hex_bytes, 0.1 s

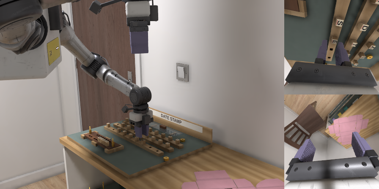R -13 113 875, 0 100 0, -5 0 100, 94. L -24 586 1505, 0 100 0, 80 0 60, 24. Base. Camera 1513, -1 26 97, 100 4 0

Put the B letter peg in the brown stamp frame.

8008008008008008000007128BB806800800800BE8800800800
